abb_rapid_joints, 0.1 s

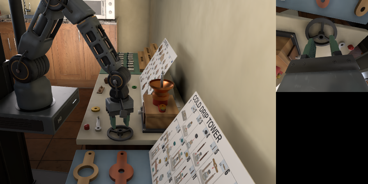R joints 9 26 123 0 32 52, 432 -60 58, 0 0 -100, -88 -48 0, 42. Torso joints 442. Base. Camera 574 -840 547, -9 91 -41, 99 11 3
MoveAbsJ [9.1,25.6,122.5,0.0,31.7,52.3], vmax, fine, tool0;
g_MoveTo 42.0;
Set_torso [442.2];
Set_base [0.0,0.0,0.0];

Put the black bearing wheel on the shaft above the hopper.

MoveAbsJ [8.7,29.2,122.2,-0.1,28.6,52.8], vmax, fine, tool0;
